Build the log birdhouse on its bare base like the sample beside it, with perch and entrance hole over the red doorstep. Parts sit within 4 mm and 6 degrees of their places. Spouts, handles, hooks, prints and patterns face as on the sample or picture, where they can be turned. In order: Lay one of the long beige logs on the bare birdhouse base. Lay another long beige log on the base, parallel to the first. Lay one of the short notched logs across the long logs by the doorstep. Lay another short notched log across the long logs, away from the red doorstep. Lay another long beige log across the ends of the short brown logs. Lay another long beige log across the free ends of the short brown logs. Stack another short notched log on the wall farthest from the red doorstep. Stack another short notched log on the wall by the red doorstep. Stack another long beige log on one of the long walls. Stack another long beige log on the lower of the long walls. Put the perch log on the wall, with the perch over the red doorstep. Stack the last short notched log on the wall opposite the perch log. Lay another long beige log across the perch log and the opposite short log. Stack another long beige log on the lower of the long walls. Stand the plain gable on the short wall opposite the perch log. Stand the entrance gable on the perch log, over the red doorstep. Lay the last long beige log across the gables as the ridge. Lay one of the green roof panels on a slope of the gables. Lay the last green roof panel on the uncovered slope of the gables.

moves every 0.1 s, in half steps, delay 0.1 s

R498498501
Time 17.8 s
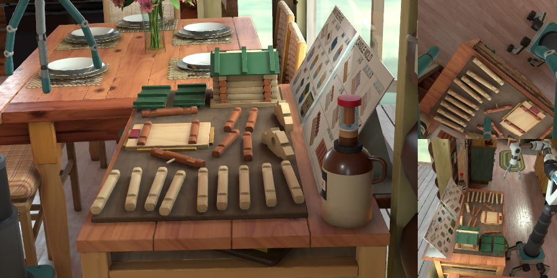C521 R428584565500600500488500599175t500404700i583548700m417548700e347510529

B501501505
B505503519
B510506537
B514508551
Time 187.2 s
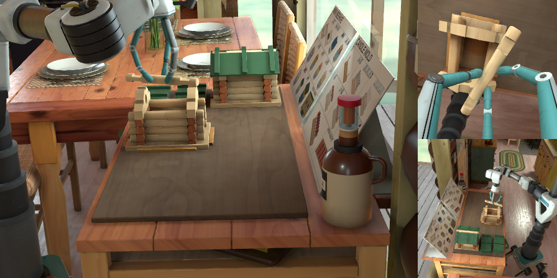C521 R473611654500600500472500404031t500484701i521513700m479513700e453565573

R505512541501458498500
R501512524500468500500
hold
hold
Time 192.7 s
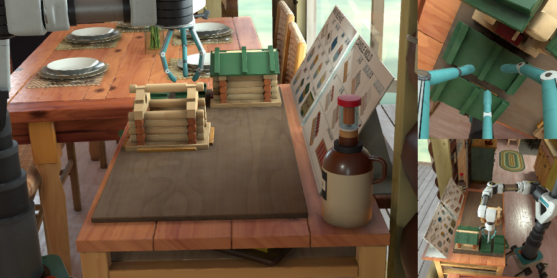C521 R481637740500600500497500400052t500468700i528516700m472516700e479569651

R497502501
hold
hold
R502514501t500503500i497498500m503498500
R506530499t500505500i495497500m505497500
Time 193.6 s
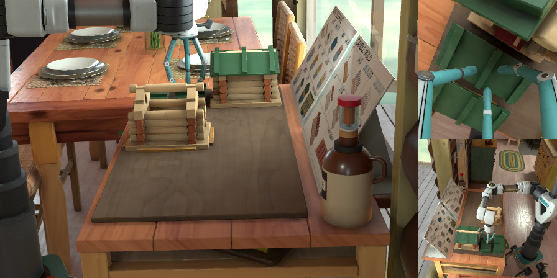C521 R484644740500600500497500400038t500474700i522513700m478513700e479573651

Rt500501500i498499500m502499500
R499506502t500506499i493496498m507496498
Rt500498502i503502502m497502502
Rt500498501m496502501
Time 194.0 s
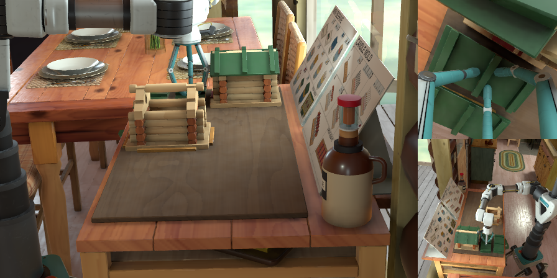C521 R485647740500600500497500400026t500479698i516509698m484509698e479574651

hold
R497502501t500496501m496502501
Rt500505501i496498501m504498501
Rt500511501i492495501m509495501
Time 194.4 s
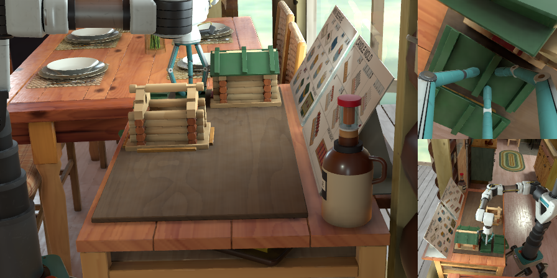C521 R485647740501600500497500400031t500478700i518511699m481511699e479573651

Rt500502499i497498499m502499499
Rt500508497i489493496m510494496
Rt500511495i484491493m515491494
Rt500514496i482490494m517490494
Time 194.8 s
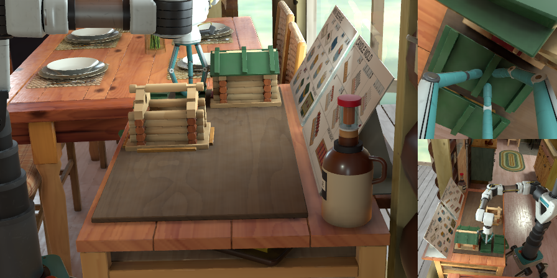C521 R485647740501600500497500400015t500485698i511508698m489508698e479574651

Ri486490494m512491495
Ri490489496
Ri492489496m509490496
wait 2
R497488501i492488496m508489496
R497474501
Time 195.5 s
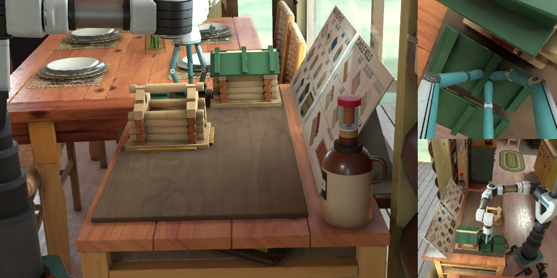C521 R485647740501600500497500400011t500485698i508506698m492507697e479574651

R497448501
R497424501
R497404501i493489495m507490496
R496390502
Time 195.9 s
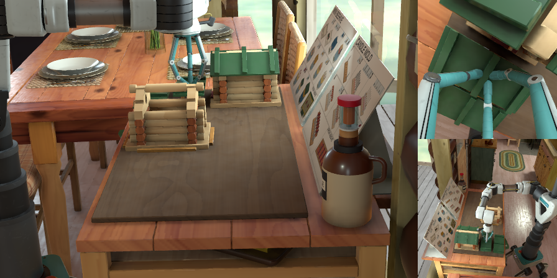C521 R485637740501600500497500400011t500484699i508506698m491506697e479569651

R496380502
R496378500500504500500i494489496m506490496
R494382494500514496500
R494392487499526490500
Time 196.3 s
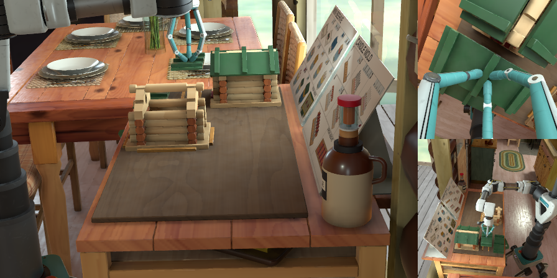C521 R485618740501600500494500400011t500484699i508505697m491505697e479559652

R490410478498538487500i495489497m506490497
R487432468498544485500e494438472
R485458456498546485500e493438465
R483478444495546485500e494450456
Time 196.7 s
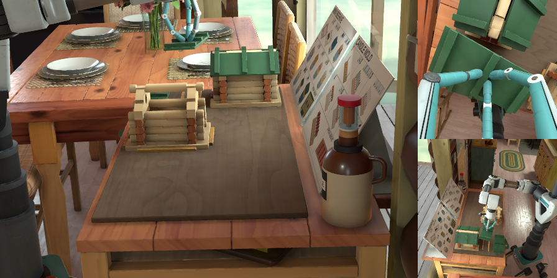C521 R484605735509600498472501404011t500484699i509505698m491505698e478549648

R482490435495546485500t500514495i495488496m505490497e494460454
R480496426492546486500e491456450
R479498421492548486500e491462450
R477498420492548486500t500515495i495489497m504490497e491468450
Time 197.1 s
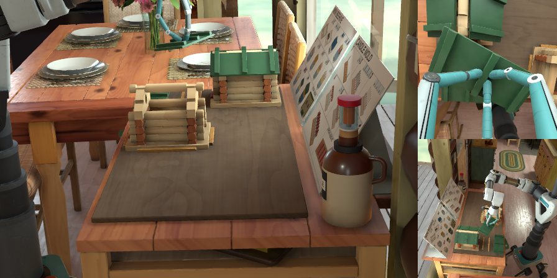C521 R482604723516598492448502415012t500483699i509504698m491505698e476541640

R480498419491548488500e486458454
R480498419489546488500e484456457
R479498421489546488500e479446461
R479498421489546488500e480454464
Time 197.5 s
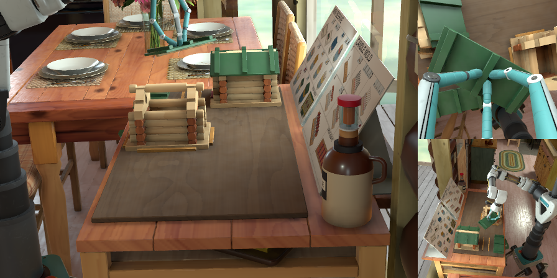C521 R479604708520596482427502432012t500483699i509504698m491505698e474534633

R481498420487548490500e481458467
R481500420485548490500e480458468
R483500421485548490500e477456472
R483504426484546492500e477456476
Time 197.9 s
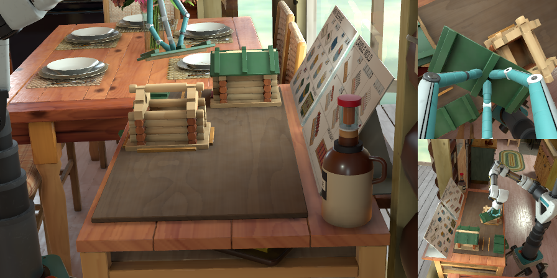C521 R476604694519593469411503454012t500483699i509504698m491505698e470526628

R484518431485546493500e484474483
R486534439484546495500e496496491
R490550451484548495500
R493558462483546497500
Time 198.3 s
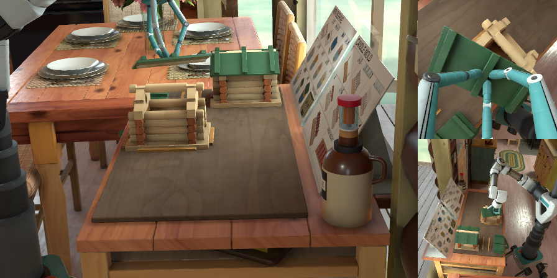C521 R474609682512590457402503479012t500483699i509504698m491505698e469523627

R494554475485542498500
R496542483488534497500
R496524491492522497500
R498510496
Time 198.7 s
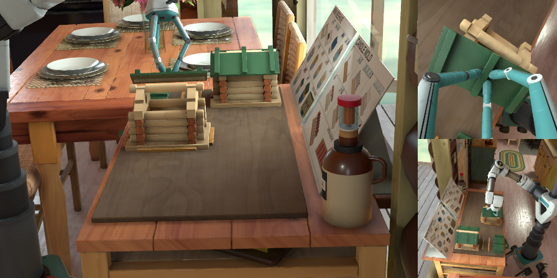C521 R473617678504586449400504499012t500483699i509504698m491505698e471528630

hold
hold
hold
R494506499500504500500
R493512496498506499500
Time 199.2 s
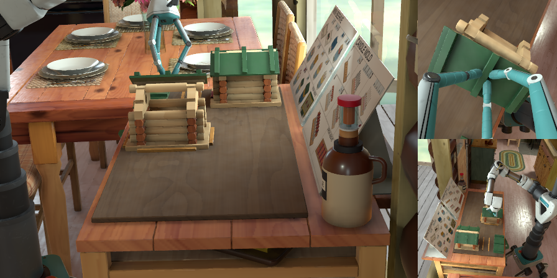C521 R473617678503586449400504501012t500483699i509504698m491505698e471528630

R494518491
R496518491
R496516491
R497512493
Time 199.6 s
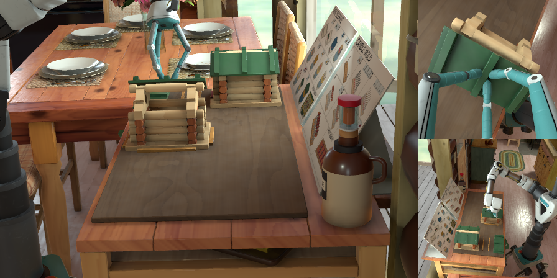C521 R473621676502585448400505503012t500483699i509504698m491505698e472530630

R496506495
hold
hold
Rt500512496i497492498m503493498
Rt500504498i499497499m501497499
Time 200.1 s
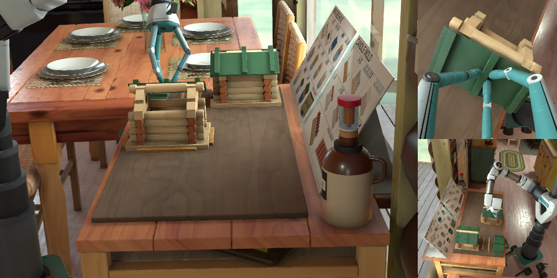C521 R472622675502585448400505504014t500481699i509505698m491505698e472530629

Rt500499500i501500500m499500500
R499498502t500499500i501501500m499501500
Rt500499500i502501500m498501500
Rt500498500i503501500m497501500
Rt500494500i508504500m492504500
Rt500491500i514508501m487507501
Rt500494500i511507501m486508501
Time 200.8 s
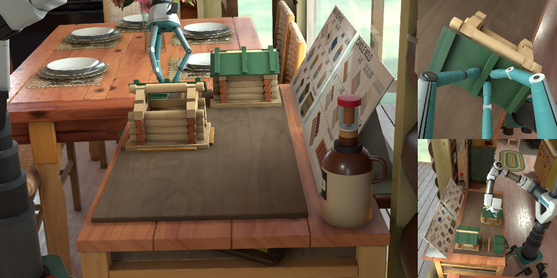C521 R473622676502585448400505504024t500477699i514507698m486508698e472530629

Rt500498500m488507502
Ri503502501m491505502
R496496502i501501501
R496494502m494503502
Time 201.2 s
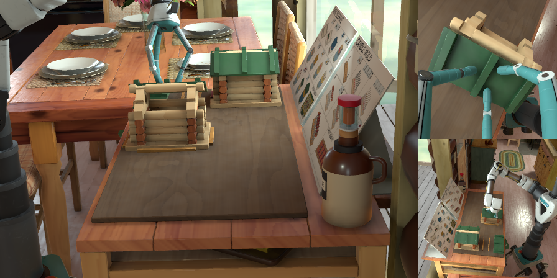C521 R473621676502585448400505504042t500473699i524513699m475514698e472530629

R496488507i499500500m496503502
R494482510m498502502
R493478515504492500500m503499501
R490478515507480500500m506497499
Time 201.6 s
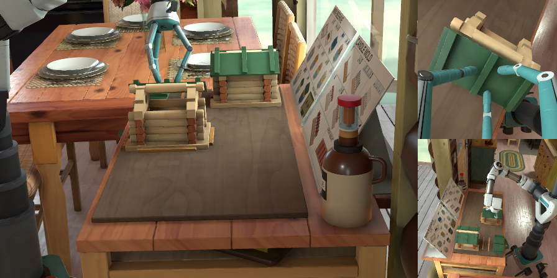C521 R472620677502585448400505503046t500473699i523514700m471517701e472529630

R488480519512468500500m506497499
R486482527513460501500e492482483
R483488539515456502500m501499499
R481492549516454505500
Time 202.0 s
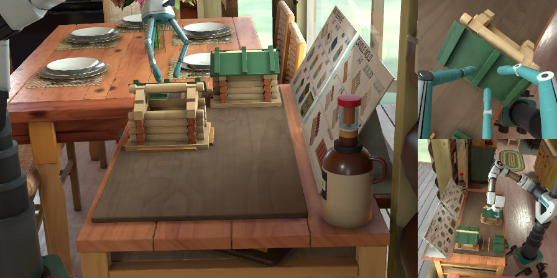C521 R471617680510589455401504486041t500473699i523514700m477514700e470526629

R478494562516452505500
R477496571515452507500
R475496578515452507500
R474496583515452510500
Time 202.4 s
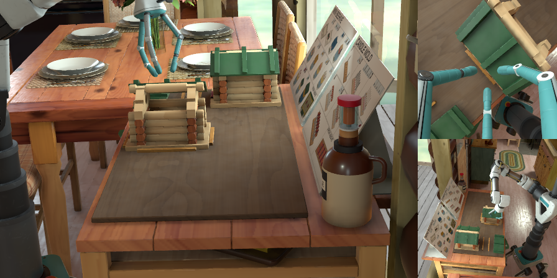C521 R469617691518593467408504460041t500473699i523514700m477513699e471526632

R476496584515452510500
R476496584514452511500
R476496584514452511500e504508528
R476496584511452512500
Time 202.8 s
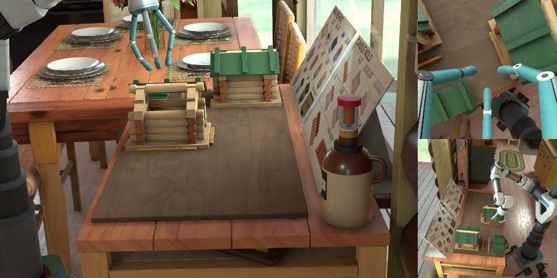C521 R465617706520596480423503437041t500473699i523514700m477513699e472527638

R478498585510452514500
R478502585510452514500
R478514585509452515500
R480530582509452515500
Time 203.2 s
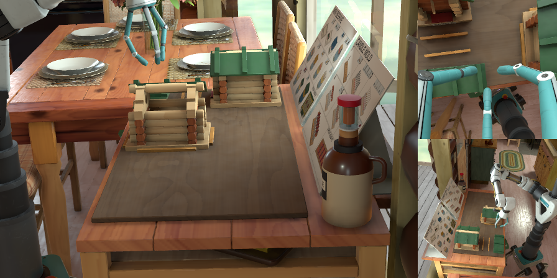C521 R462617721517598490443502418041t500473699i523514700m477513699e473530644

R481550576508452514500
R485568566507452516500
R487576555505452515500
R490576546504454517500
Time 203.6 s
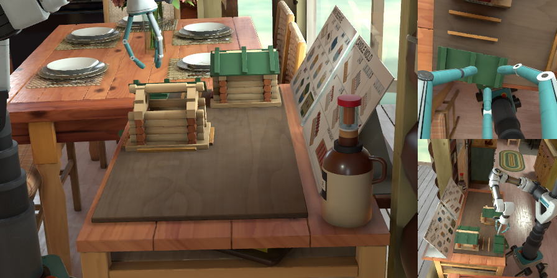C521 R459626733509600498467501405041t500473699i523514700m477513699e475540651

R492564532503458514500
R493548522503466511500
R495528511502478508500
hold
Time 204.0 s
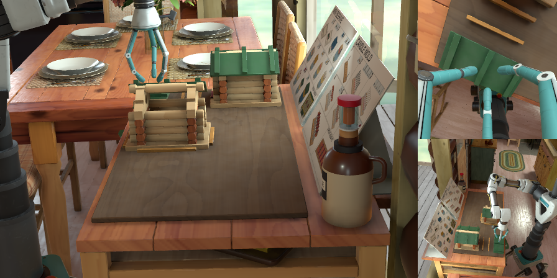C521 R457636739501600500490500401041t500473699i523514700m477513699e477548654

hold
R499498502500498500500
hold
hold
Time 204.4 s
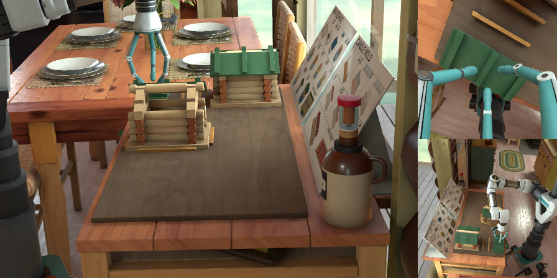C521 R457637739500600500493500400041t500473699i523514700m477513699e477549654

hold
R496516500t500499500e500500500
R496532500499500497500t500504500i494496499m505497499e500508507
R496544500t500501500i498499500m501499500
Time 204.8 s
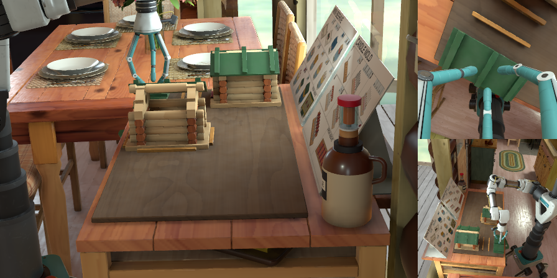C521 R457639739500600500493500400039t500473699i522513699m478513699e477549654

R497546501t500501500i497498499m502499500
R497538501t500507498i491495497m509495498
R497530501t500501500i498499500m501499500
Rt500506499i493496498m507496498
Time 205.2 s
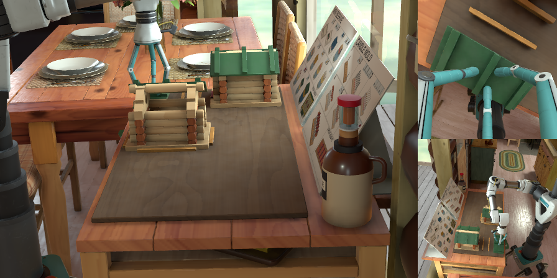C521 R457646739501600500493500400024t500479698i514508697m485509698e477553655

Rt500497502i506503502m495503502
hold
Ri506504502
R497502501t500496501i503502501m496502501
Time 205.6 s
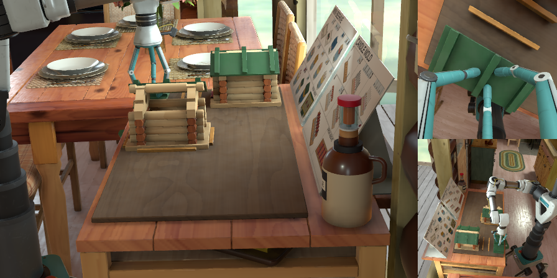C521 R457647739501600500493500400031t500478699i519511699m482511699e477553655

Rm496502501
Rt500505501i496498501m503498501
Rt500511500i491495500m509495500
Rt500504499i495497499m504497499
Rt500510497i488493496m512493496
Rt500513495i483490493m517490493
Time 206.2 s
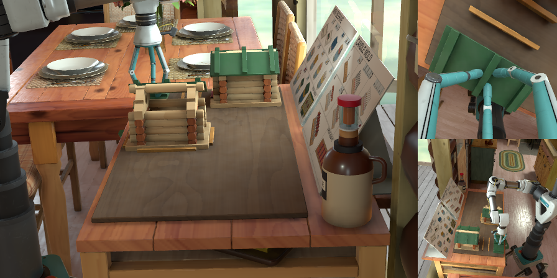C521 R457647739501600500493500400020t500484699i514508699m486508699e477553655

hold
Rt500513496i489491496m512490496
Ri491490496m509490496
Ri492490496m508489496
Ri492489496
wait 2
R497490501i493489496m508488496
R498474499
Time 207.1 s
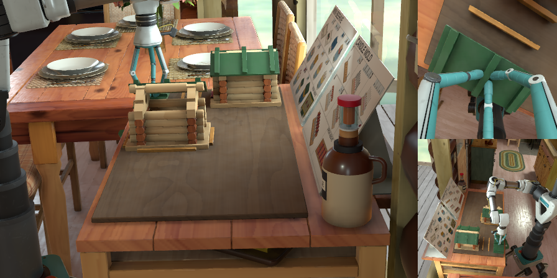C521 R457647739501600500493500400011t500486698i508507698m492507698e477553655

R500448493500510504500
R503422483502522508500i493489496m507488496
R507400466503534511500
R507388450503542514500
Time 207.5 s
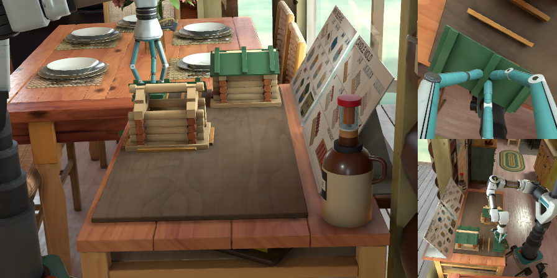C521 R457639737498600501486501401011t500485699i509506698m492506698e477549650

R511382434505546515500i494489496m506489496
R513382419505546515500e490460380
R515390404506544513500e483466369
R517398393506542513500i495489496m505488496e476476358
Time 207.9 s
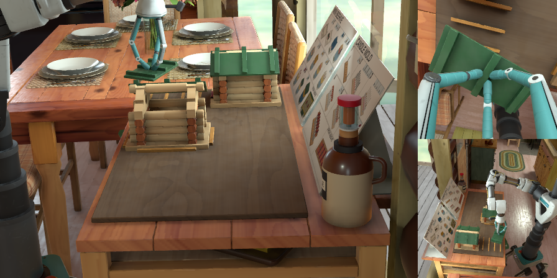C521 R460620726491599505461502408011t500484699i509505698m491505698e476542631

R516412383507544511500e467490348
R517428374509544512500e457506342
R520450366509546512500e445518334
R518472361509546512500i496490497m504489496
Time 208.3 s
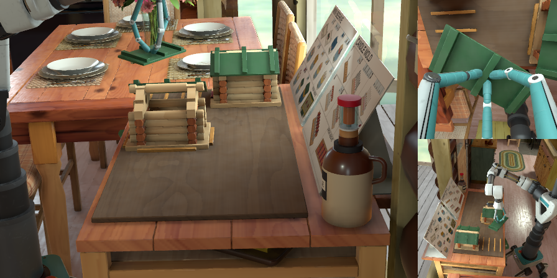C521 R463606707487598513439503421012t500484699i509505698m491505698e470541605

R519486359511548512500
R517494360513548510500
R517496360514548508500i488493495m513493495
R517498360512548507500
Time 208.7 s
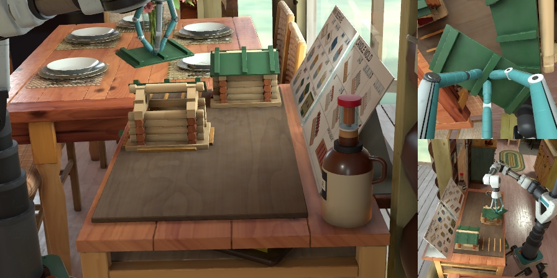C521 R466603684485596525420503440012t500484699i509505698m491505697e455550578

R516502361512548507500
R515508366513548506500
R513522376514548504500
R510538389515548502500
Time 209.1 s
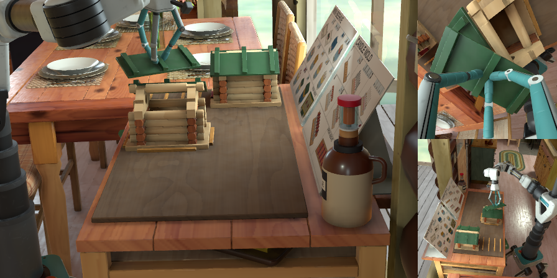C521 R470604662490593536406504465009t500485699i507506697m494507697e434561558

R506552407515548502500e364564434
R504560425513548501500e372564449
R502556447512544500500e394550462
R500544467510536499500m509491496e414538475
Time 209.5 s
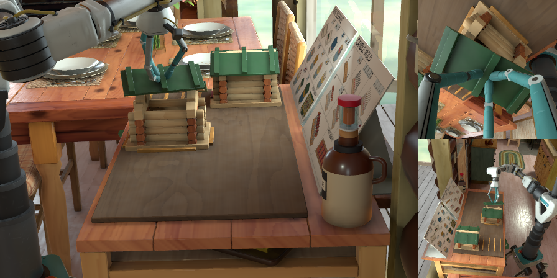C521 R472612647500589545400504493009t500485699i507506697m494507697e413571549

R497528482507524500500
R497512493
hold
hold
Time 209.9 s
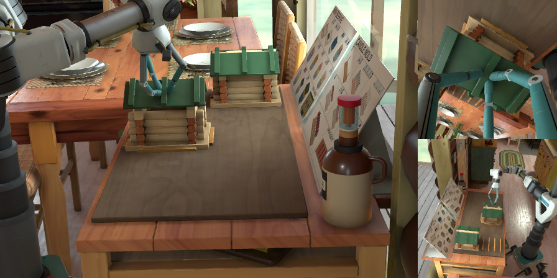C521 R473617644507587549400504506009t500485699i507506697m494507697e407573547

Rm508490495
hold
R495500504
R493508507503502499500
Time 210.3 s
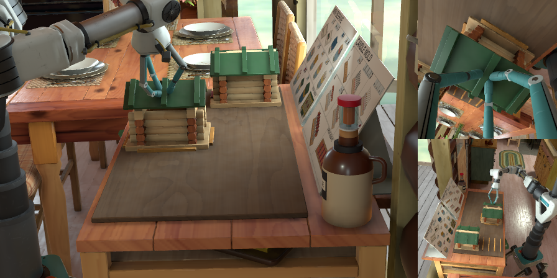C521 R473617644507587549400504506009t500485699i507506697m494506697e407573547

R491514511
R493518512
R494516513502502501500
R498514511i491491496
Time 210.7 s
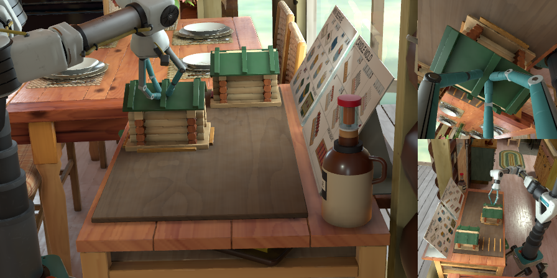C521 R472620645507587550400504507009t500485699i507506697m494506697e406574547

R497508508
R497504505
hold
hold
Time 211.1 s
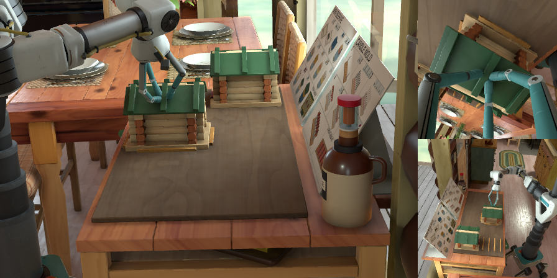C521 R472622646507586550400504508009t500485699i507506697m494506697e406573547

Rt500510497i494493497m506492497
Rt500503499i498498499m502497499
Rt500499500i501500500m499500500
R499496502t500499500i501501500m499501500
Rt500498500i502501500m498501500
Rt500498500i502501500m498501500
R497498501t500494500i507503500m493503500
